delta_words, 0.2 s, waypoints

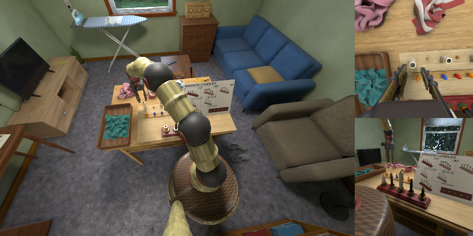R -289 767 648, 0 100 -1, 99 0 12, 41. Camera 925, 0 86 52, 100 -1 0

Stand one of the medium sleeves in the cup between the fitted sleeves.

R left 4 down 9 away 5 tipaway 0
